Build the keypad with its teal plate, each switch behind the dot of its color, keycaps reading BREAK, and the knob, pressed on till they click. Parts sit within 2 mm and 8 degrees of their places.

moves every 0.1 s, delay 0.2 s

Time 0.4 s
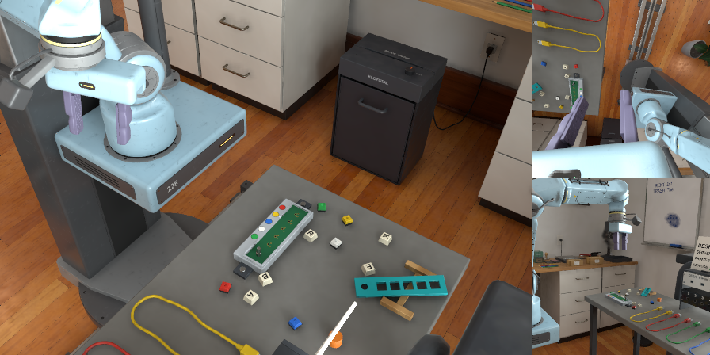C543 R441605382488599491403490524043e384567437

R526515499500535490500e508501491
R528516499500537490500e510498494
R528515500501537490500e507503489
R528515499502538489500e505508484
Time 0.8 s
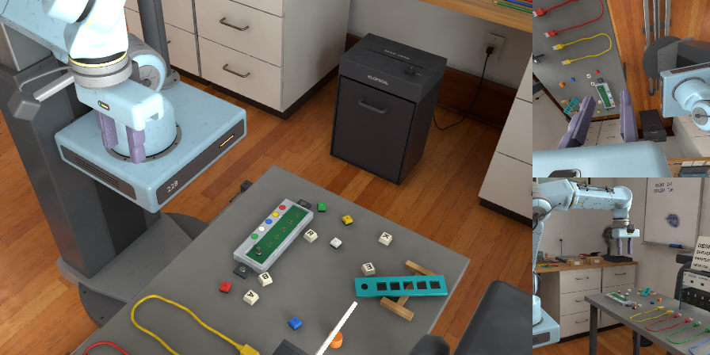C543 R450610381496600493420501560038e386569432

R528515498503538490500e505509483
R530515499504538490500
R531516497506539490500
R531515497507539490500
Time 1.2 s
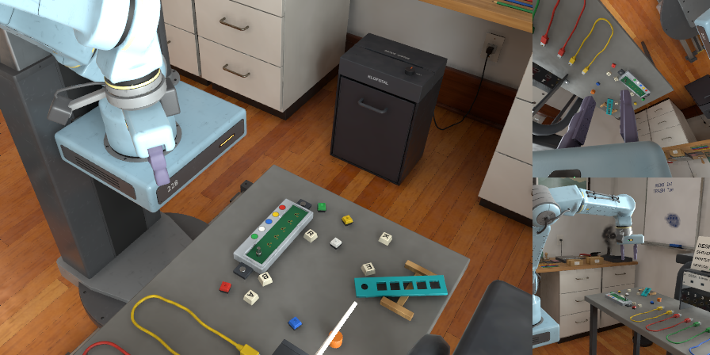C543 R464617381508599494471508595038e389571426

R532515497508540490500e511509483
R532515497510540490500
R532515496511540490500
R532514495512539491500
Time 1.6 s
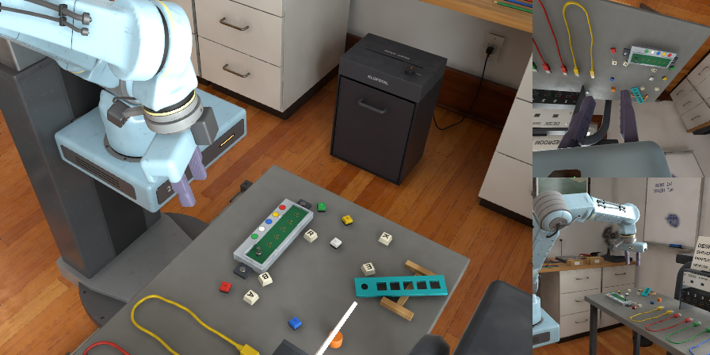C543 R478624380521598496529497596038e393575419

R533515495514540491500
R533515494515540491500e516509485
R533515494517541491500e516510484
R534515494518540491500
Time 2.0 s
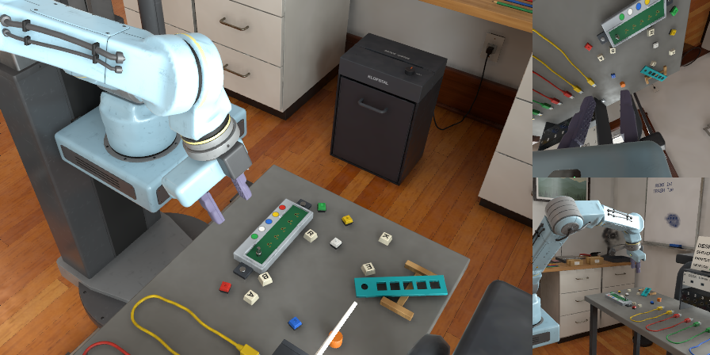C543 R492631377533594499575475561038e400577413

R534516493520541492500
R534517492522541492500
R533517492524541491500
R534518492526541491500
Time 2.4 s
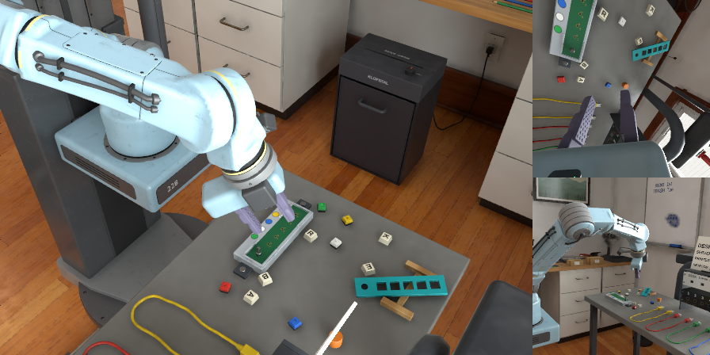C543 R506637374545589501589455499038e408581406

R534518491528541492500
R533518491529539492500
R533519492531539492500
R534521492533538493500e522519486
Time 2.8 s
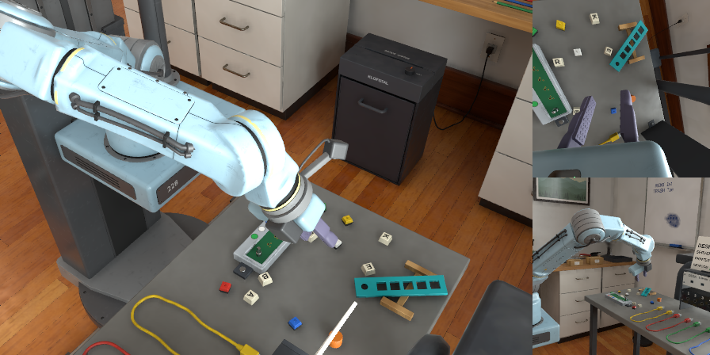C543 R521645371558582503562459433038e417585401

R533521493531534494500
R530521494528529494500
R523516496520520495500
R514511498510510498500
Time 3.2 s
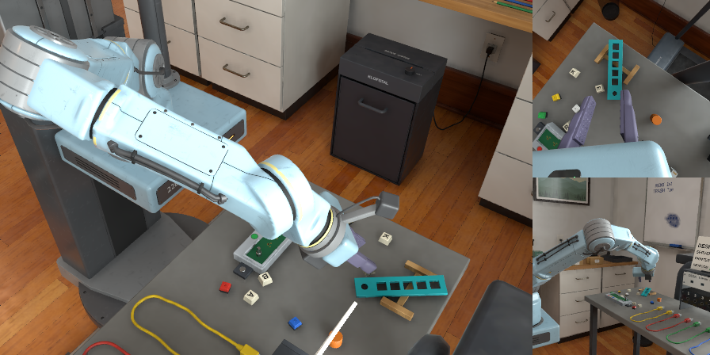C543 R534653368567574505518491402038e427592395

R507505500503503499500
R502502501
R500501500
hold
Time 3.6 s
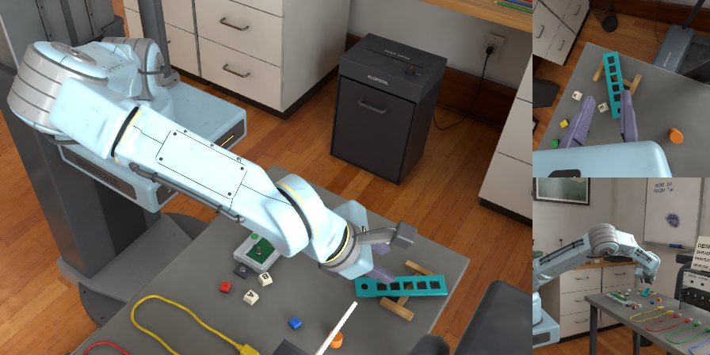C543 R541658367572570506499509400038e433597393

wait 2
R505504500
R512510501
R522520502
R526525503500499501500
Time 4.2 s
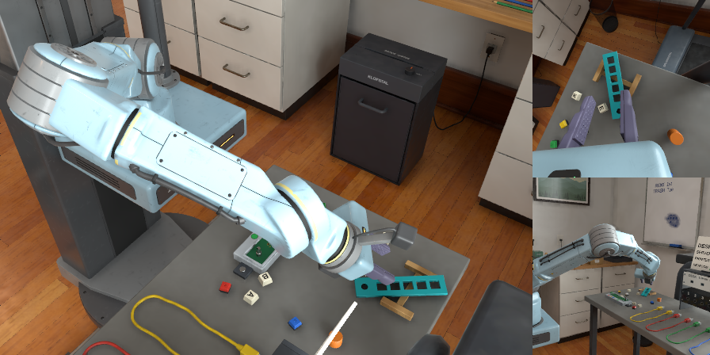C543 R541658366572569506499509400038e434597392

R523525503
R515518503500500500500
R508511502
R504506502
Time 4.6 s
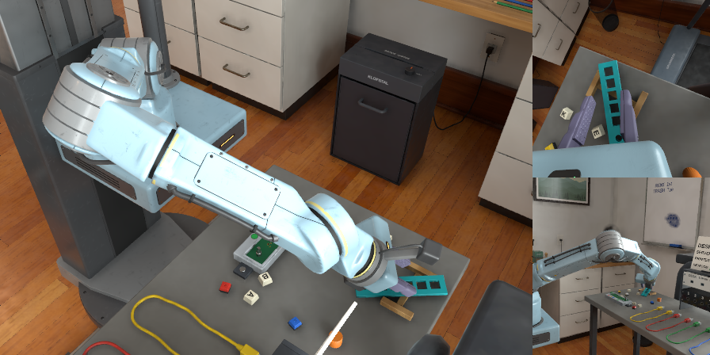C543 R552668368571570507500509400038e444603390

R502503500
R500501500
hold
R499500500500500500484
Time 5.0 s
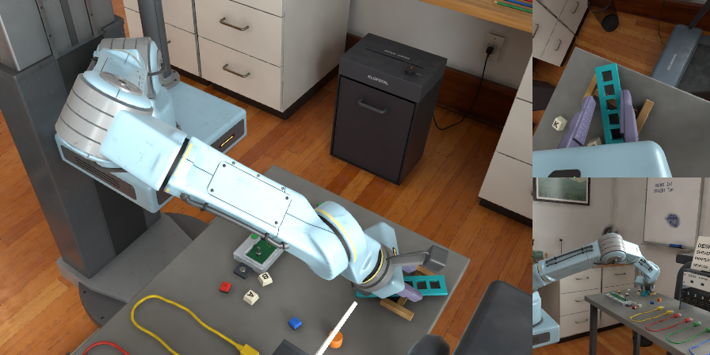C543 R554672368571570506500509400038e446605390

hold
hold
hold
hold
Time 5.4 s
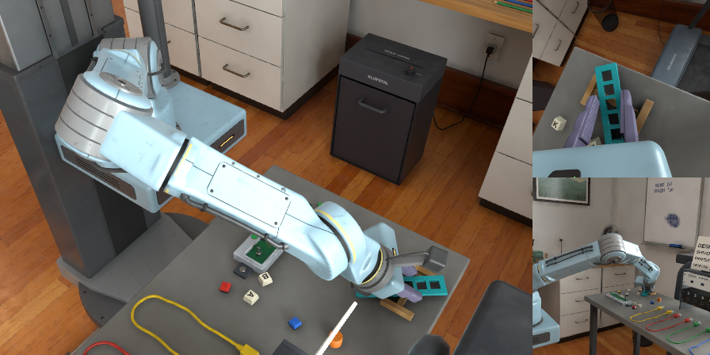C543 R554672368571570506500509400032e446605390

hold
hold
hold
R500496500
R500491500
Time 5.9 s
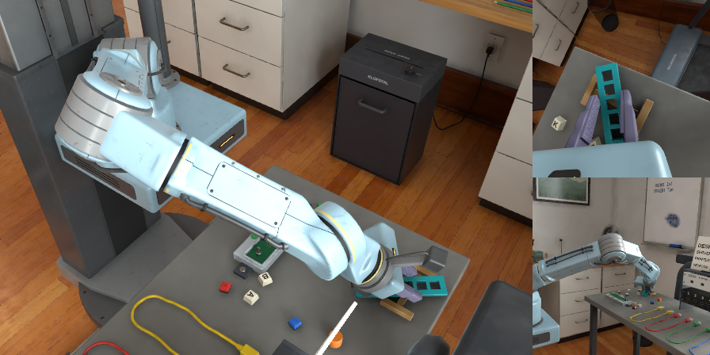C543 R554672368571570506500509400031e446605390

R498482501499499500500
R493475504499496501500
R480474514498488503500
R467479523496480505500
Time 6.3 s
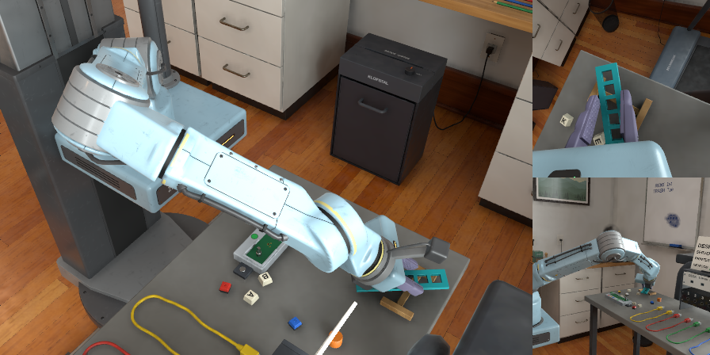C543 R554668368571570506501508400031e445603391

R459487528495475505500
R456495531496473504500e465501498
R454500531498472502500
R454501531499472501500
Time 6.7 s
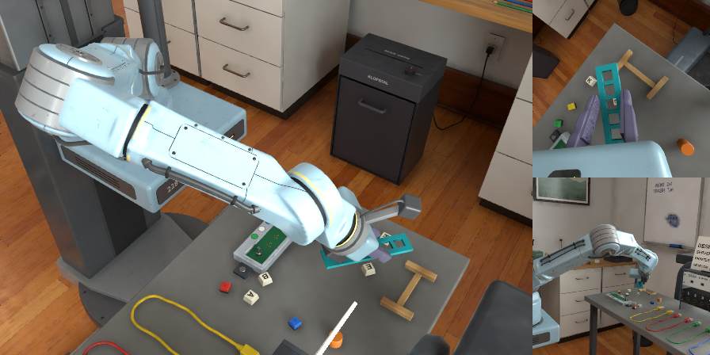C543 R539659379562575522530503405031e435597392

R454500532499471500500
R456501531500472498500
R461503527501476497500
R470505520502482497500
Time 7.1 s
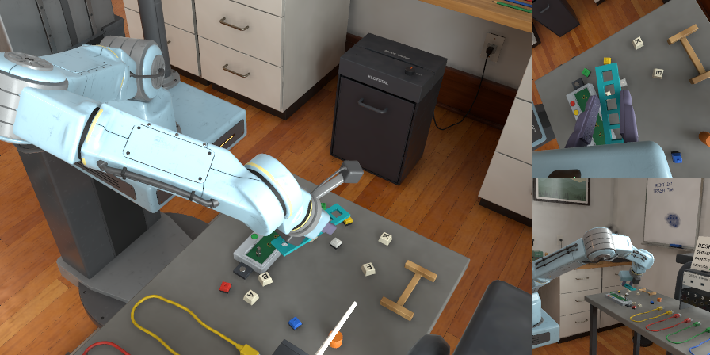C543 R519659392548577543566501425031e421599392

R482508512502489499500
R494509505501496500500
R500506502500499500500
R500502500
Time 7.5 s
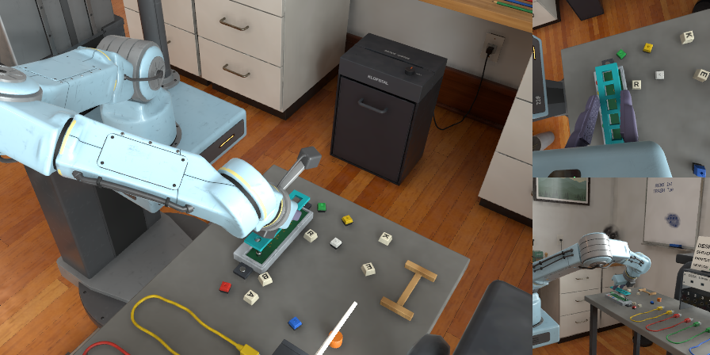C543 R509661399539574554581500441031e412603391

hold
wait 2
R500501500
R500503500499499500500
R501505500
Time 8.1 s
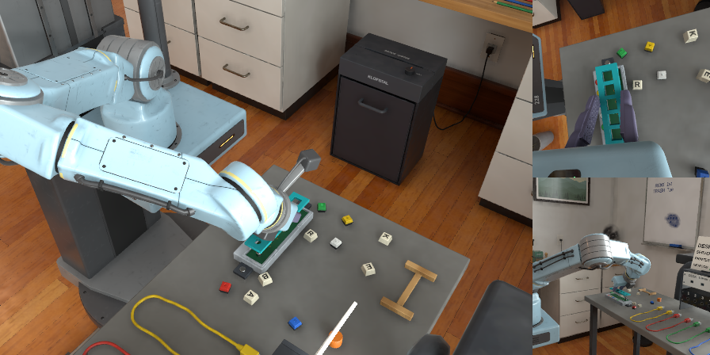C543 R509662399539574554581500441031e412604391

R501505500
R500505500
R499505500
R500505500
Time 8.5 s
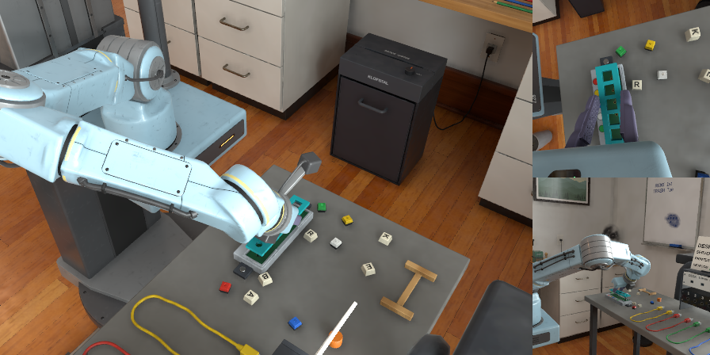C543 R509664399539575554582500442031e413605390

R500505500
R500505500e500504498
R500504500e500505498
R500504500e500504498
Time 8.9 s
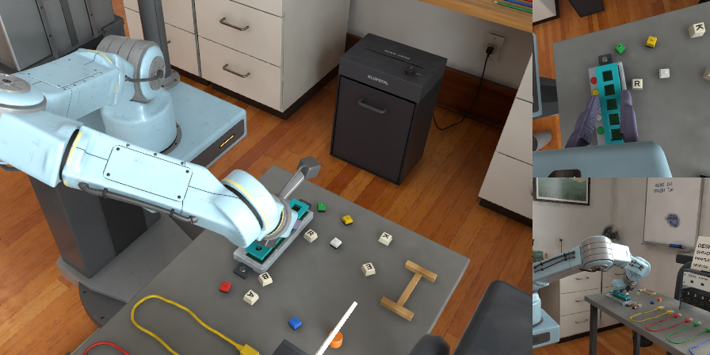C543 R509666399539575554582500442031e413606390

R500505500e501504498
R500505500
R500505500
R500500500
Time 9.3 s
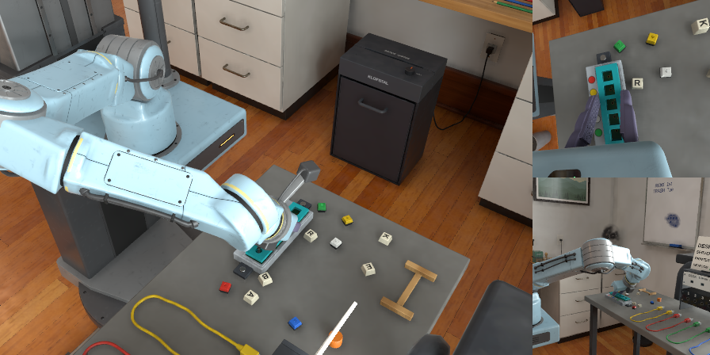C543 R509668399539575554582500442031e412608389

hold
hold
hold
hold
hold
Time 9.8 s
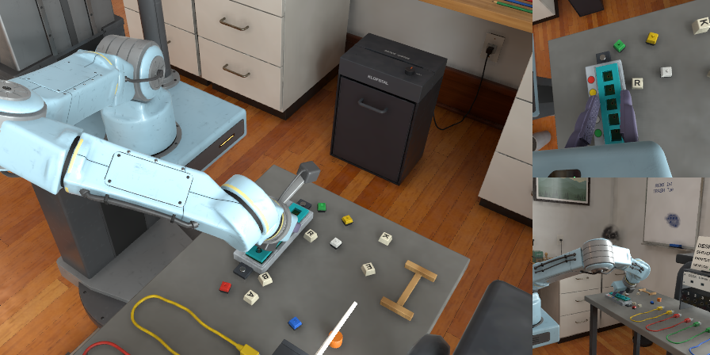C543 R509668399539575554581500442031e412608389

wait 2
R500500501
R500500501501500500500
R500501501
R500502500501500499500
R500503500502500499500
R500503500
R500502500
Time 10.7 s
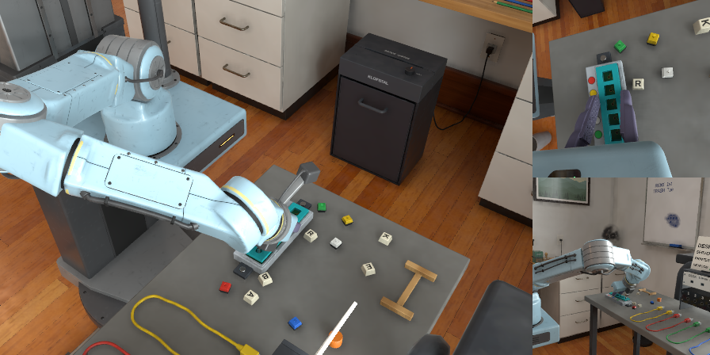C543 R509669400539574555582500442031e412609389

hold
hold
R500502500500500500510
R500502500500500500505
hold
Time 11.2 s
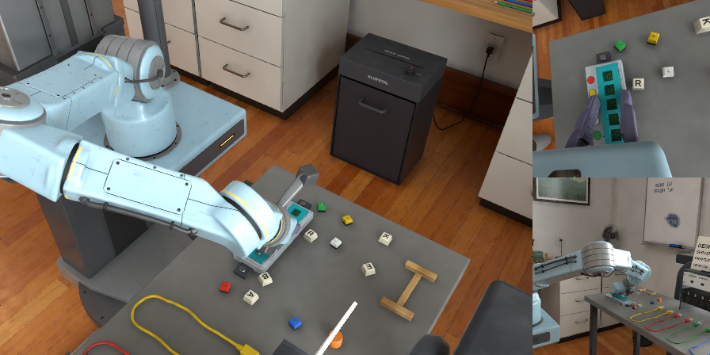C543 R509669399540573556581500442031e412610388

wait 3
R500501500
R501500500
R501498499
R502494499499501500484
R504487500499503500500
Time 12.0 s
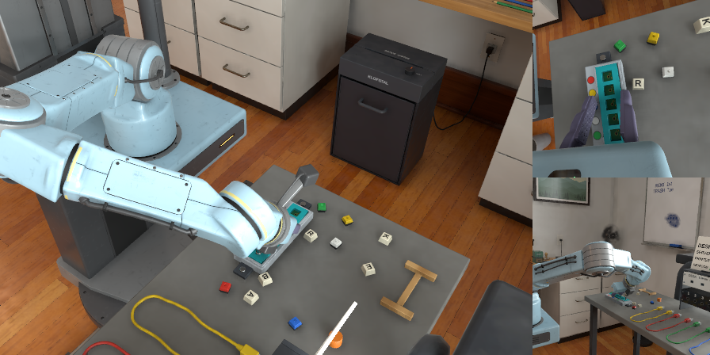C543 R509669399540573556581500442036e412610388

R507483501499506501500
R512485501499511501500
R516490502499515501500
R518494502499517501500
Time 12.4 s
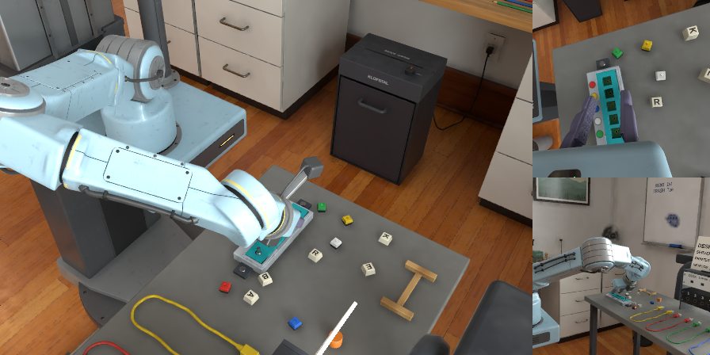C543 R511665399542574553579500438036e413606390

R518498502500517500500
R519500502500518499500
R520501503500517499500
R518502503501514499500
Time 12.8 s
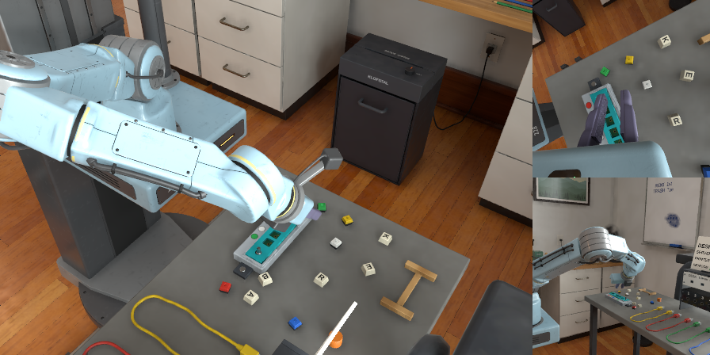C543 R518662400552575541562500422020e415598393

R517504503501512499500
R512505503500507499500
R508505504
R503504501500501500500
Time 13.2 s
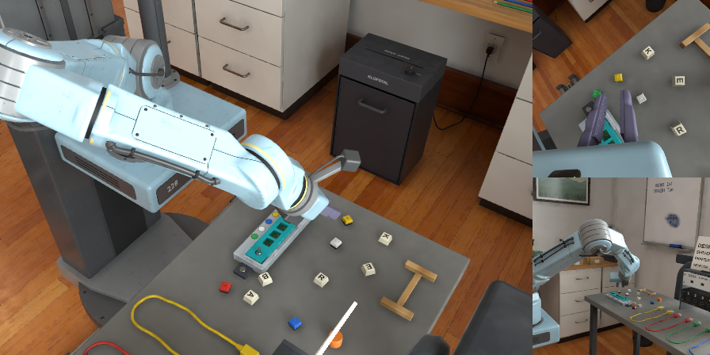C543 R526663401561574529543500410020e421593395

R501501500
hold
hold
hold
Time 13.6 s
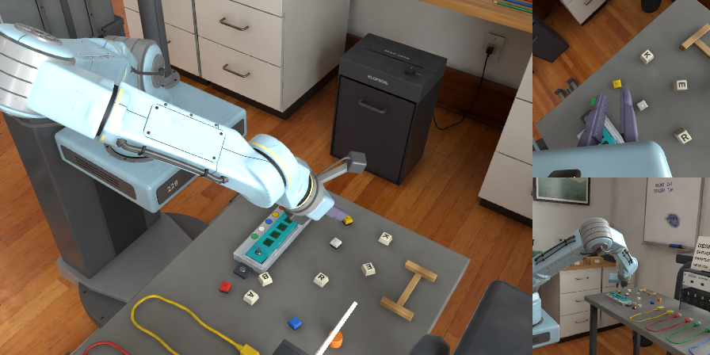C543 R528664402562574527541500409020e423592396

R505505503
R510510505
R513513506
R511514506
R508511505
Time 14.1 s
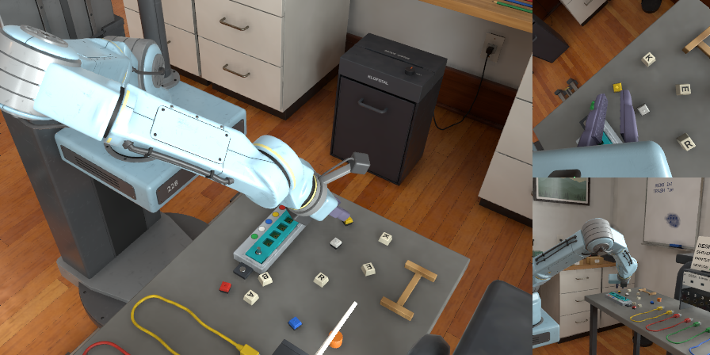C543 R530666403562573528541500409020e426593395

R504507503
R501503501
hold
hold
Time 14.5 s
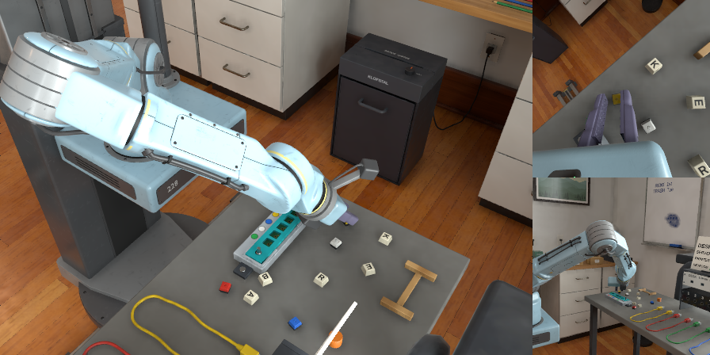C543 R534671405562573527541500409020e431594394

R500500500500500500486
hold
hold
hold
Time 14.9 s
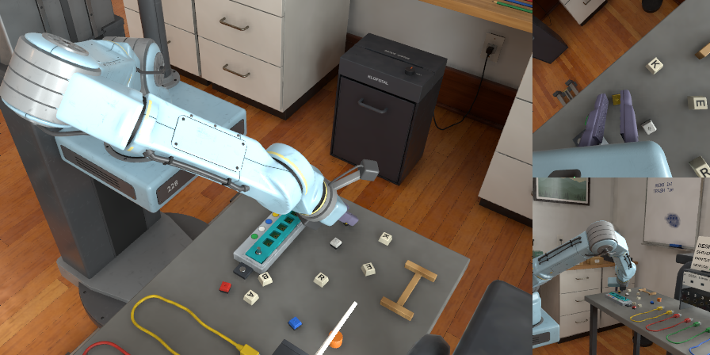C543 R534671405562573528541500409016e431594394

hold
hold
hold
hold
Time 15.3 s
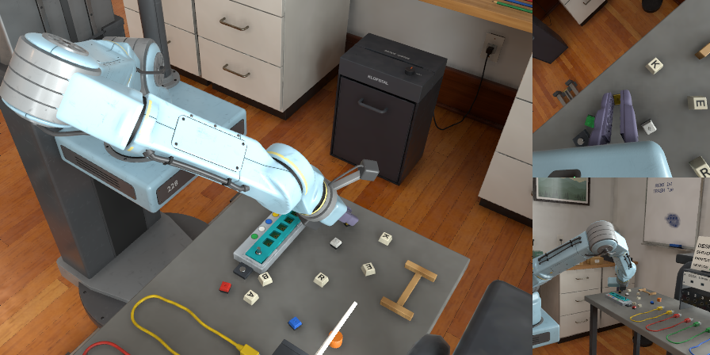C543 R534671405562573527541500409011e431594394

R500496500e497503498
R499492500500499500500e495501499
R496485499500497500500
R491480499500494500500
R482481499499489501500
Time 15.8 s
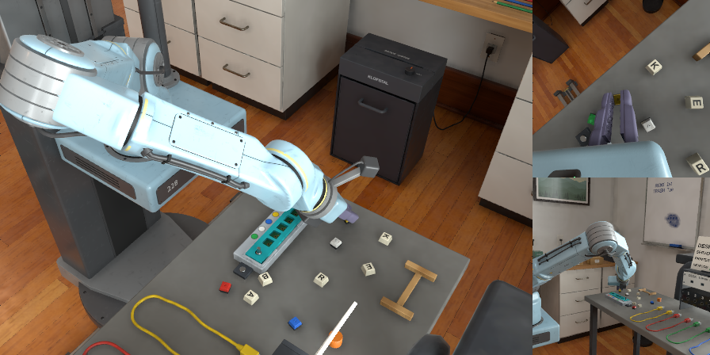C543 R534669405562573528542500409011e430595394

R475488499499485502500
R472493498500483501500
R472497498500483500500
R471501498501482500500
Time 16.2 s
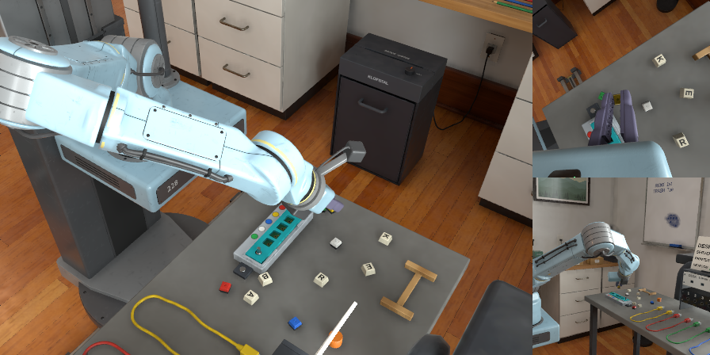C543 R525662405555575538557500418011e422595394

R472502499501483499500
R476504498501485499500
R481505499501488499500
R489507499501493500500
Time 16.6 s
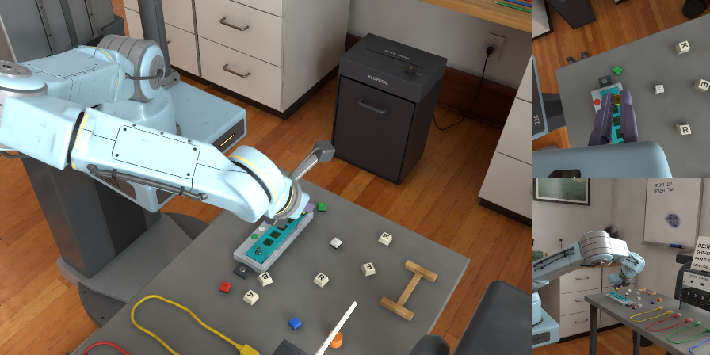C543 R513662404544574551575500434011e414602391

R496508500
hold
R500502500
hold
